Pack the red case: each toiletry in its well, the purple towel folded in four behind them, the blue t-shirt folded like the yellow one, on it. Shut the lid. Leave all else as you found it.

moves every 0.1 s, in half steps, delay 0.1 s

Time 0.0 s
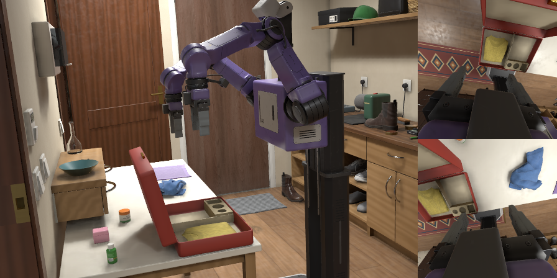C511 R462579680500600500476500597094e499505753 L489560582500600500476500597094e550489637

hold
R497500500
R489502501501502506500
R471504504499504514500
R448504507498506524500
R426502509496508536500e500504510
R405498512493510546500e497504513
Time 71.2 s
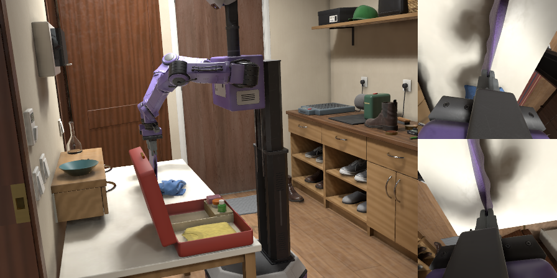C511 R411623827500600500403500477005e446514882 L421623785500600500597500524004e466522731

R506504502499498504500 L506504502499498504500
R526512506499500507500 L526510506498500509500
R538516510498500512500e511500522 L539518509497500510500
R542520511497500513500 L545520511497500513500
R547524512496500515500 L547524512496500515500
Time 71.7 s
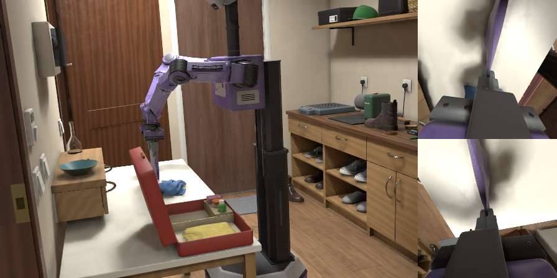C511 R416625829494600499403494476005e447514884 L426625786494600499597506524004e467519732

R550528512496500515500 L550526512496500515500e504476529
R551530513496500517500 L550530512494500516500e503488528
R551532513496500517500 L551534511494500516500e502498523
R550536512495500519500 L550536512496500517500e501506524
R548540511495498519500 L548540511496500517500e499518523
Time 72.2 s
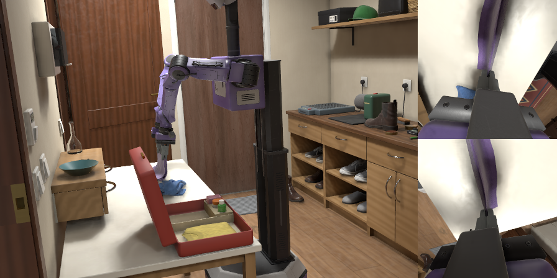C511 R426632831482598496404482476005e449516889 L437632789483598495596518524004e467516738

R545542511495498519500 L545542511495500519500e499524520
R544542510495500519500 L542544511495500519500e498538522
R542544511495500519500 L544546513495500519500e499542520
R541546510495500519500 L542546511495500519500e499552520
R539546509495500519500 L541546510496500517500
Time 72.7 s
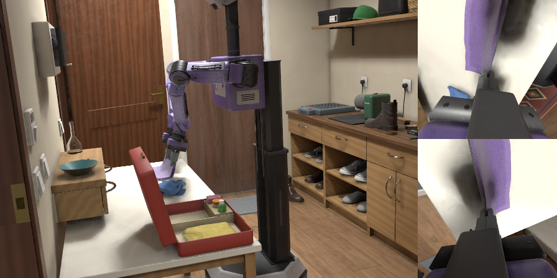C511 R436641834469595493408468477005e452528895 L446641791469595492592532522004e467524742

R535542508496500517500 L536542509496500517500e502560507
R532536508496500515500 L531538507499500514500e502566491
R526530506497500510500 L528530507498500512500e503568484
R522524505496500507500 L520524504498500509500e503550490
R515516504 L516516503e504538493
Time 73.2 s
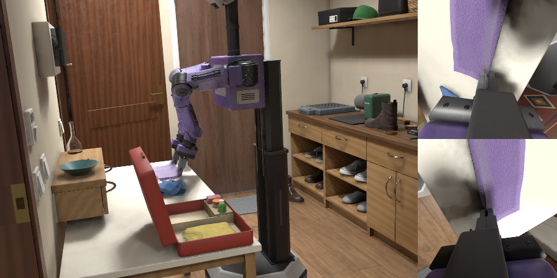C511 R442649835460591490411459478005e454537896 L453649793460591490589541522004e468537742

R510510503 L510510503
R504504501500500503500
hold
R500500500
hold
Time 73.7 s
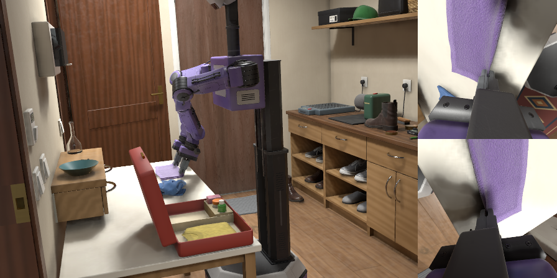C511 R443650835459590490412457478005e454539897 L454650793459591490588542522004e468540742

hold
R500500500500500500509 L500500500499500502509
Le501508493
R500498500500500500510 L500498500500500500510
R500498500500500500506 L501498498500500500506e501518480
R503496500 L501496498e501516477
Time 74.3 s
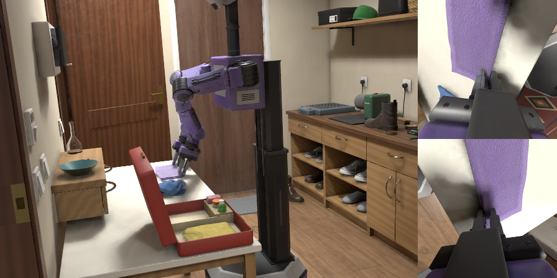C511 R443650835459590490412457478016e455539897 L454650794459591490588542521013e468541740

R503496500 L503496500500500500507e501516480
R504490501500500500511 L504490501500500500511e501514480
R509480502 L509480502e502514473
R515468504500500500511 L515470504e501510470
R517462504 L517462504e499500479
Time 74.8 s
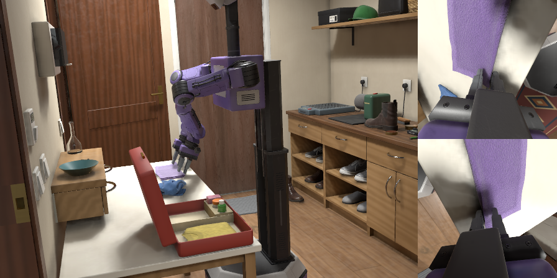C511 R445648836459591490412458478024e456537899 L455648794459591490588542521022e468544735

R516464503 L516464503
R512476502 L510476503
L504488501
hold
hold
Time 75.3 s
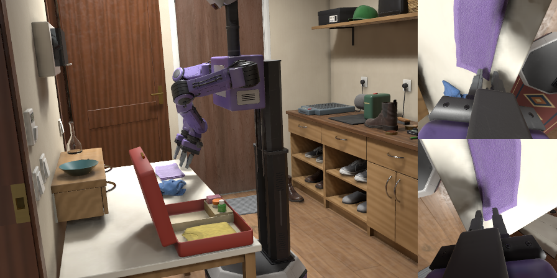C511 R447642836459591490412457478025e458535902 L458642794459591490588542521022e468543733

R499498502501500498500 L498498499503496500503
R496494505500502497500 L497496500504494498505
R491488511499504494500 L493492502505488497500
R486484514499508492503 L491488505508482494503
R482478519499510489500 L486484507512476492500
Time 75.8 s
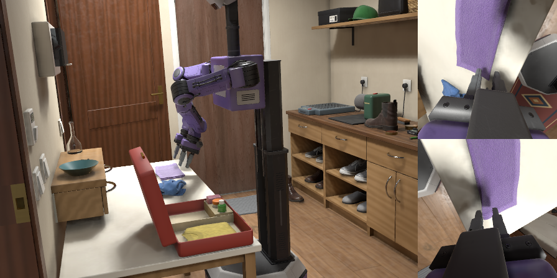C511 R446641837461591490411459480025e460532903 L457641794461591490588540526030e467542732

R479474522500512487500 L484482507513470490504
R477470525500512484500 L481480508515466489500
R476468527500514484504 L480478509516464487504e501502480
R474466528498514483500 L480478509517462488500
R473464530500516482500 L477480509517460488504
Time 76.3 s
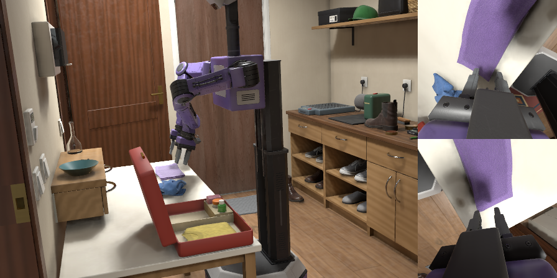C511 R441635843469595493406469488032e466526909 L453637796471595491581530550038e467541729

R472464528501516483500 L478480511516458490500
R473464527500516484504e532486521 L477482512515458489500
R476468527501514486500 L480486512513460490500
R478470526500514487500 L480492512512462492504
R481472523500512487500 L483496512509464492500e503510500
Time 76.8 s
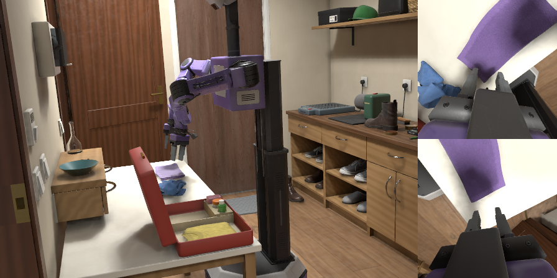C511 R436628849480598495402480499036e472522913 L449634799481598495564517575046e467541727

R482472522500512490500 L481498513509464492500
R481472523500514490500 L481500513506462492500
R483472524500514490503 L482500516506460492504
R481472526500514490500 L480500518506458492500
R481472526502514491500 L479500519506456492500e502510520
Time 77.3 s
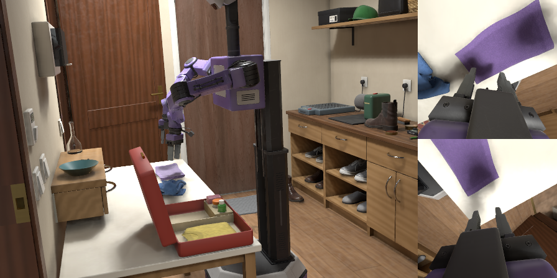C511 R432622854488599497401488509039e477522916 L444633802488599496541509591050e468543730

R481472523503514490500 L481500520506456492500e503512518
R481472523503514490500 L481500520506456492503e503512521
R482472522502514491500e509504505 L481500520506456492500e503510521
R484474523502514491500 L479500519505458494500e503506521
R485476521501512493500 L482500519505462494500e502508523
